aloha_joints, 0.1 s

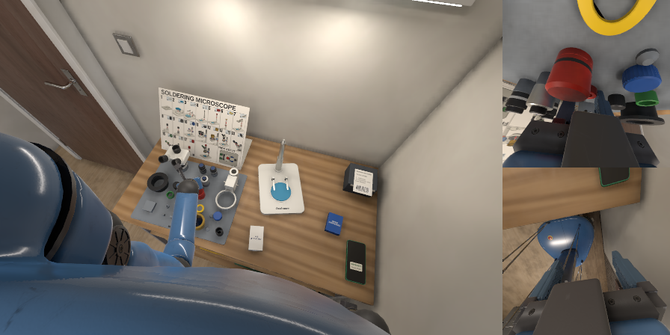R joints 8 -53 136 0 -80 -8, 136 -222 147, 5 0 -100, 0 -100 0, 94. L joints 24 -4 78 -13 -40 -157, 462 419 25, 45 36 -82, -63 78 0, 36. Torso joints 831. Base. Camera 95 20 941, 49 15 -86, 30 -95 0
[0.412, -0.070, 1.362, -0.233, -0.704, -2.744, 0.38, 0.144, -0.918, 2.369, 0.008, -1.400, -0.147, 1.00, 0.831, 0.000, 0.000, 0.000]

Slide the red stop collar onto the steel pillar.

[0.408, -0.085, 1.426, -0.224, -0.753, -2.755, 0.29, 0.148, -0.919, 2.369, 0.008, -1.399, -0.151, 1.00, 0.831, 0.000, 0.000, 0.000]
